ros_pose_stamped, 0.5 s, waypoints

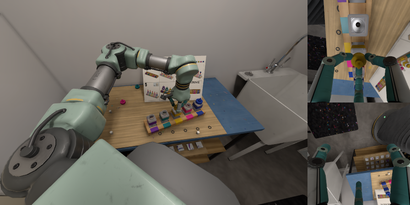R 334 -421 278, 0 0 -100, 0 100 0, 142, tips 0 -82 147, 71 41 147, -71 41 147. L 472 128 128, 6 -1 -100, 12 99 0, 32, tips 0 25 146, 21 -12 146, -21 -11 146. Base. Head 32 47. Camera 92 41 558, 57 37 -73, 54 -84 0
right_pose: {position: {x: 0.3344, y: -0.4207, z: 0.2782}, orientation: {x: -0.001, y: -1.000, z: -0.001, w: 0.001}}
right_gripper: {position: 0.1421}
right_thumb: {thumb_x: 0.0000, thumb_y: -0.0819, thumb_z: 0.1467}
right_index: {index_x: 0.0707, index_y: 0.0408, index_z: 0.1467}
right_middle: {middle_x: -0.0707, middle_y: 0.0408, middle_z: 0.1467}
left_pose: {position: {x: 0.4723, y: 0.1280, z: 0.1275}, orientation: {x: 0.058, y: 0.998, z: -0.004, w: 0.033}}
left_gripper: {position: 0.0325}
left_thumb: {thumb_x: 0.0000, thumb_y: 0.0248, thumb_z: 0.1458}
left_index: {index_x: 0.0212, index_y: -0.0124, index_z: 0.1455}
left_middle: {middle_x: -0.0205, middle_y: -0.0112, middle_z: 0.1458}
base: {forward: 0.0000, left: 0.0000, turn_left: 0.000}
head: {pan: 0.565, tilt: 0.820}

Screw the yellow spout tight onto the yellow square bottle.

right_pose: {position: {x: 0.3343, y: -0.4206, z: 0.2782}, orientation: {x: -0.001, y: -1.000, z: -0.001, w: 0.000}}
left_pose: {position: {x: 0.4718, y: 0.1288, z: 0.1216}, orientation: {x: 0.059, y: 0.998, z: 0.002, w: -0.001}}
left_gripper: {position: 0.0176}
left_thumb: {thumb_x: 0.0000, thumb_y: 0.0135, thumb_z: 0.1416}
left_index: {index_x: 0.0071, index_y: -0.0034, index_z: 0.1384}
left_middle: {middle_x: -0.0055, middle_y: -0.0033, middle_z: 0.1398}
